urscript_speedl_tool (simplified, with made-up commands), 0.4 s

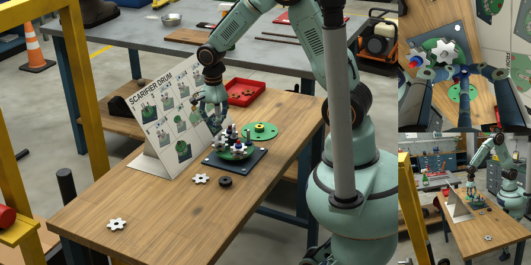R -1 852 1516, 0 100 0, -20 0 98, 18, tips 0 -17 145, 14 9 145, -14 8 145. Base. Camera 975, -3 50 86, 100 7 0

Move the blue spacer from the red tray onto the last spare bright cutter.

speedl(in_tool([0.162, -0.171, -0.003, 0.00, 0.00, 0.16]), a=5)
rq_move(250)
set_thumb([0.000, 0.000, 0.000])
set_index([0.000, 0.000, 0.000])
set_middle([0.000, 0.000, 0.000])
set_base([0.000, 0.000, 0.000])
